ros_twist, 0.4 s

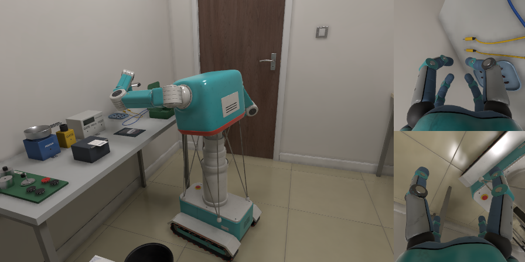R 177 -273 489, 0 0 -100, 0 100 0, 126, tips 0 -73 123, 72 0 123, 0 72 123, -72 0 123. L 678 74 889, 61 -27 -74, -77 -43 -47, 35, tips 0 24 123, 24 0 123, 0 -24 123, -24 0 123. Base. Camera -729 1184 1277, 55 -76 -36, -82 -57 -4

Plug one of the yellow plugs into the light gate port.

right_twist: {linear: {x: 0.000, y: 0.000, z: 0.000}, angular: {x: 0.00, y: 0.00, z: 0.00}}
right_gripper: {position: 0.126}
right_thumb: {thumb_x: 0.000, thumb_y: 0.000, thumb_z: 0.000}
right_index: {index_x: 0.000, index_y: 0.000, index_z: 0.000}
right_middle: {middle_x: 0.000, middle_y: 0.000, middle_z: 0.000}
right_ring: {ring_x: 0.000, ring_y: 0.000, ring_z: 0.000}
left_twist: {linear: {x: 0.051, y: -0.086, z: -0.036}, angular: {x: 0.00, y: 0.00, z: 0.00}}
left_gripper: {position: 0.035}
left_thumb: {thumb_x: 0.000, thumb_y: 0.000, thumb_z: 0.000}
left_index: {index_x: 0.000, index_y: 0.000, index_z: 0.000}
left_middle: {middle_x: 0.000, middle_y: 0.000, middle_z: 0.000}
left_ring: {ring_x: 0.000, ring_y: 0.000, ring_z: 0.000}
cmd_vel: {linear: {x: 0.000, y: 0.000}, angular: {z: 0.000}}
